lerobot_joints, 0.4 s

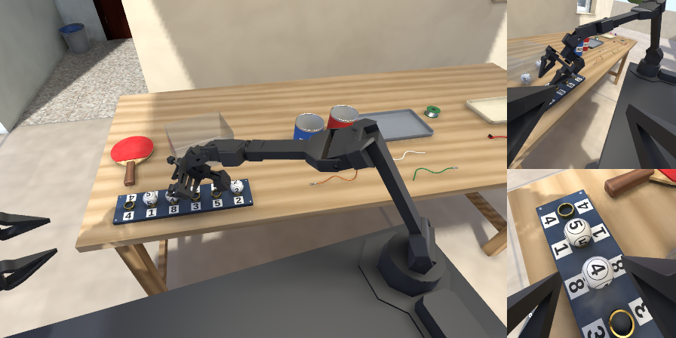R joints 52 37 72 13 32 151, 436 47 91, 30 57 -77, 93 -34 11, 56. L joints 21 -51 152 78 49 85, 216 250 262, 31 -91 -28, -95 -30 -8, 66. Camera -129 -23 689, 67 -20 -71, -29 -96 0
{"right_j1.pos": 51.8, "right_j2.pos": 36.7, "right_j3.pos": 72.4, "right_j4.pos": 13.1, "right_j5.pos": 32.1, "right_j6.pos": 150.9, "right_grip.pos": 85, "left_j1.pos": 20.7, "left_j2.pos": -50.8, "left_j3.pos": 151.7, "left_j4.pos": 77.9, "left_j5.pos": 49.2, "left_j6.pos": 84.9, "left_grip.pos": 100}

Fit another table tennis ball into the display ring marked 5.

{"right_j1.pos": 53.8, "right_j2.pos": 47.0, "right_j3.pos": 56.5, "right_j4.pos": 11.8, "right_j5.pos": 37.1, "right_j6.pos": 150.5, "right_grip.pos": 85, "left_j1.pos": 20.7, "left_j2.pos": -50.8, "left_j3.pos": 151.7, "left_j4.pos": 77.9, "left_j5.pos": 49.2, "left_j6.pos": 84.9, "left_grip.pos": 100}
